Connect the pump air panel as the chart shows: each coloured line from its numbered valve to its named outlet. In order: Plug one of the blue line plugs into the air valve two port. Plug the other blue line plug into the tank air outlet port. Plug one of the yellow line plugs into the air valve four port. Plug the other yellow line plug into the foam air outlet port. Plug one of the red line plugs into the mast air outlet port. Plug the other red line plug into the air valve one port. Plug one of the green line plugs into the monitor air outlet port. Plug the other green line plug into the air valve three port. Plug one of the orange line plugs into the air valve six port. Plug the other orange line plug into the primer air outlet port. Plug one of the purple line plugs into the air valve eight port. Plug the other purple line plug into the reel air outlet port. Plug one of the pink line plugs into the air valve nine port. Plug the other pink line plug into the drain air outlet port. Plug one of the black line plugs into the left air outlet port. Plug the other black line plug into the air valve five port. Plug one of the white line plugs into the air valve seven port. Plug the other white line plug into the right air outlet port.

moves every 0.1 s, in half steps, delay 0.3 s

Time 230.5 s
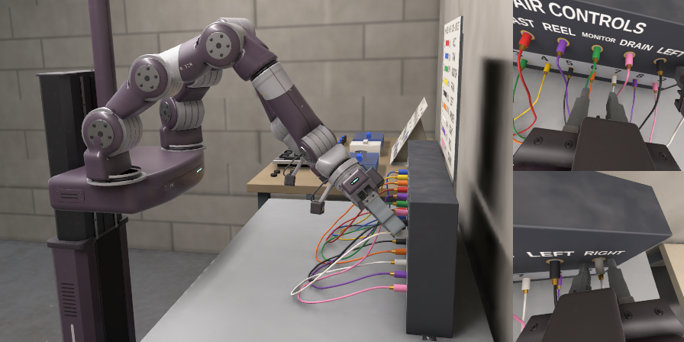C513 R563584491560564453476458413030e481497530 L553583539567572481473500404029e483491588

R441454543504502499500 L497450582508500500500
R444456553506502500500 L498458592510500499500
R454462558509502502500 L499466596511498501500
R461464564511502503500 L500470593511498501500
R463466568513502503500 L500470593513498501500
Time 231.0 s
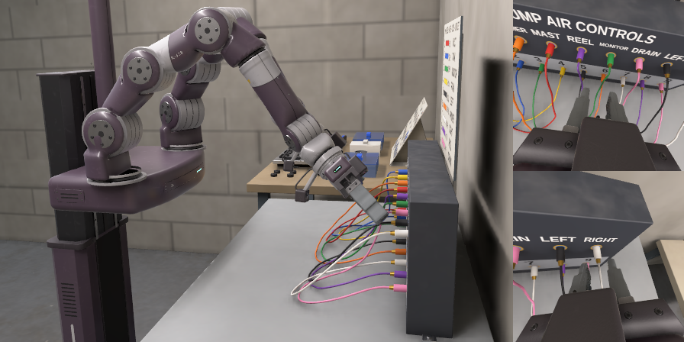C513 R554577496561564453475460412030e475488533 L553576550567572483473503404029e481483595

R463466570515500502500 L499470596513498501500
R464466572515500502500 L498470594511498501500
R464466574513502503500 L499470596511498501500
R464468572513502503500 L498470594511498501500
R466470567513500503500 L499472587510498499500
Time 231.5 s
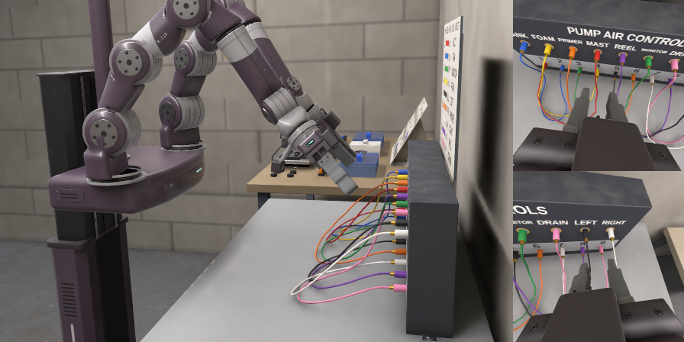C513 R543568513559570460475469408030e463476541 L553567575567574491473512405029e477473609

R478480541509500502500 L497482557508498500500
R492494515 L498494521
hold
hold
hold
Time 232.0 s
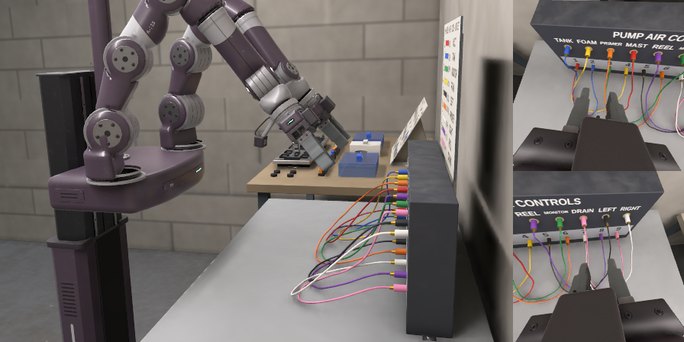C513 R535560530558574467474478406030e452468547 L553560597567575497473520406029e472467621

hold
R494496502 L494496502
R494496500 L494496500
hold
hold
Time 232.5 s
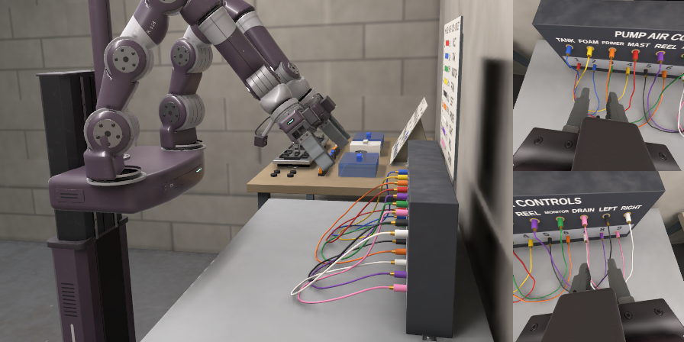C513 R535560530558575467474479406030e453468547 L554560597566575498474521406029e472467621

hold
hold
hold
hold
hold
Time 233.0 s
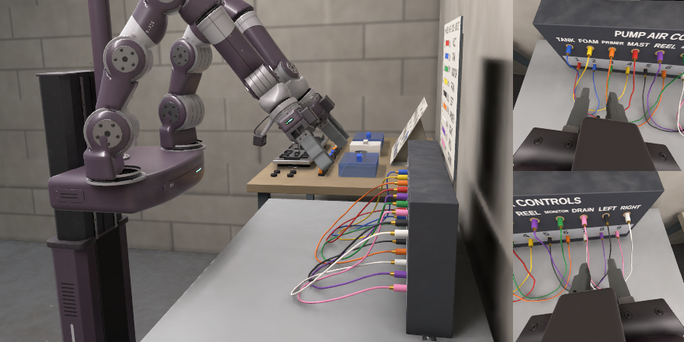C513 R534560530558575467474479406030e452468547 L553560597566575498474521406029e472467621

hold
hold
hold
hold
hold
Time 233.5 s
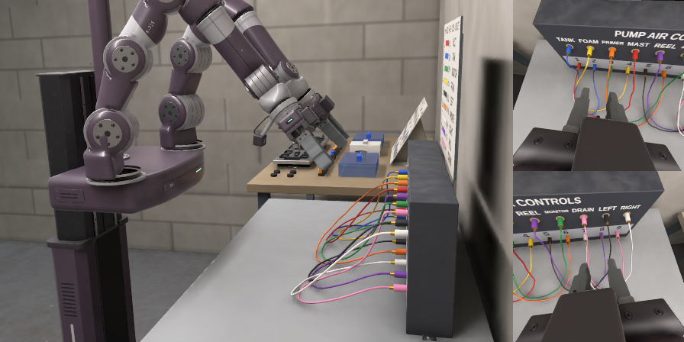C513 R534560530558575467474479406030e452468547 L553560597566575498474521406029e472467621

done
